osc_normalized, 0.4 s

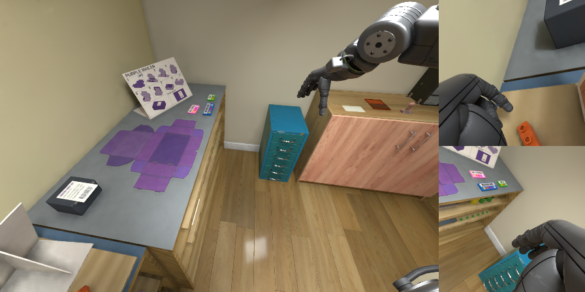R 503 -348 415, 0 0 -100, 100 0 0, 81, tips 13 -10 103, 18 89 104, 3 90 105, -11 90 102, -24 88 86. L 417 620 61, 4 -12 -99, -96 -27 0, 39, tips 13 -4 104, 13 -75 105, 5 -36 63, -8 -33 56, -18 -33 50. Base. Head -12 43. Camera 134 -16 648, 72 -15 -68, -20 -98 0

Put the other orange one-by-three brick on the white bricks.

[0.000, 0.000, 0.000, 0.000, 0.000, 0.000, -1.00, 0.000, 0.000, 0.000, 0.000, 0.000, 0.000, 0.000, 0.000, 0.000, 0.000, 0.000, 0.000, 0.000, 0.000, 0.000, -0.015, -0.001, -0.136, 0.000, 0.000, 0.000, 0.03, 0.000, 0.000, 0.000, 0.000, 0.000, 0.000, 0.000, 0.000, 0.000, 0.000, 0.000, 0.000, 0.000, 0.000, 0.000, 0.000, 0.000, 0.000, 0.000, 0.000]
